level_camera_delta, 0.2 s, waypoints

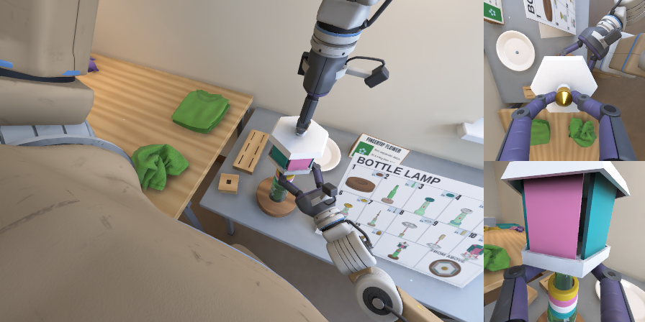R 130 412 284, -36 -2 93, 93 0 36, 29, tips 0 -23 146, 0 23 146. L 128 279 290, 0 100 1, -41 1 -91, 17, tips 0 16 145, 0 -17 146. Base. Head 40 55. Camera 666, 0 82 57, 100 0 0

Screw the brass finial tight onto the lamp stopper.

R500500500500500500485t500506498i500492498 L500498500500500500485t500484493i500525489 B500500500
